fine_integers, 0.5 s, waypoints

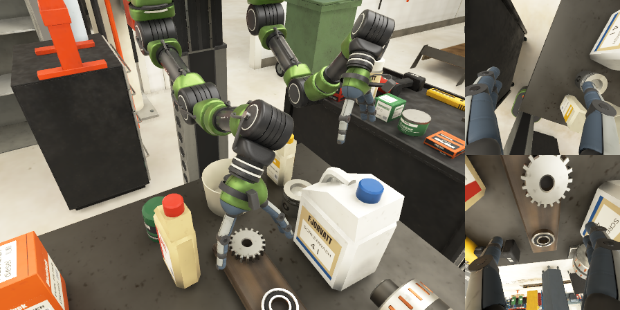R 854 -296 1094, 34 4 -94, 0 100 4, 126, tips 0 -75 145, 12 74 147, -12 74 147. L 714 95 1169, 20 6 -98, 29 -96 0, 126, tips 0 75 145, 12 -74 147, -12 -74 147. Camera 1165 -509 1601, -70 37 -61, 48 88 -1
85392,-29596,109392,90,27966,581,12610,0,-7493,14546,1152,7404,14681,-1151,7404,14693,71437,9464,116928,-30595,-4617,-3296,12610,0,7518,14543,1152,-7409,14653,-1151,-7408,14653

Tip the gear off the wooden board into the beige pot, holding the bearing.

85994,-29508,106876,59,27934,419,12111,0,-6875,14563,1152,6904,14681,-1152,6904,14693,71441,9457,116924,-30590,-4616,-3294,12610,0,7519,14542,1152,-7410,14652,-1151,-7410,14652
